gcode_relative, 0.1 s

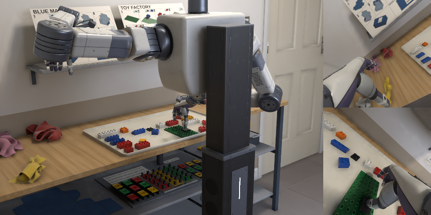R 444 -224 49, 14 0 -99, 99 -2 14, 49, tips 16 4 125, 15 92 125, 6 44 74, -10 40 66, -21 38 59. L 379 381 397, 0 0 -100, -100 0 0, 96, tips 15 12 123, 21 -106 124, 4 -106 125, -13 -107 122, -28 -104 102. Base. Camera -1052 956 658, 78 -56 -27, -59 -81 -3

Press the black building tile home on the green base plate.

T1 G91 G1 X-0.8 Y0.3 Z-0.4 A0.0 B0.0 C0.0 S49.8
